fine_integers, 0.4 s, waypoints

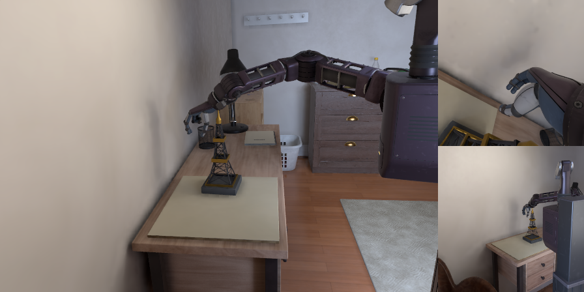R 693 -92 213, 20 2 -98, 97 11 20, 33, tips 13 17 105, 20 62 105, 5 62 105, -9 34 55, -18 33 50. Base. Camera 176 865 529, 39 -86 -32, -92 -40 -5
69291,-9239,21335,19979,22310,2226,3258,1300,1663,10476,1969,6187,10513,528,6175,10523,-874,3422,5529,-1778,3303,5008,0,0,0

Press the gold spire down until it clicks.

69846,-9358,21523,19790,21910,2883,5435,1300,363,10476,1969,7487,10512,528,7475,10523,-878,3422,5520,-1785,3307,4990,1,6,1
